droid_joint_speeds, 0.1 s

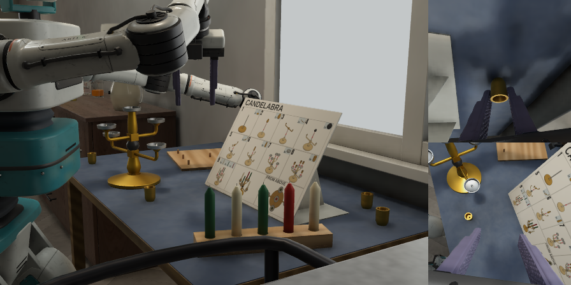R joints 96 7 -70 88 -81 88 -8, 405 119 275, -1 40 -92, 100 4 0, 69. L joints 76 44 -91 40 -51 51 -63, 691 380 31, 49 -42 -77, 66 75 0, 29. Torso joints 257. Base. Camera 437 -1050 401, 1 98 -19, 100 -1 0

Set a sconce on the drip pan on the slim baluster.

[-0.01, 0.24, 0.04, 0.16, 0.03, 0.05, 0.02, 0.46, 0.07, 0.43, -0.05, 0.58, -0.09, -0.07, 0.17, 1.00, 0.000, 0.000, 0.000, 0.00]
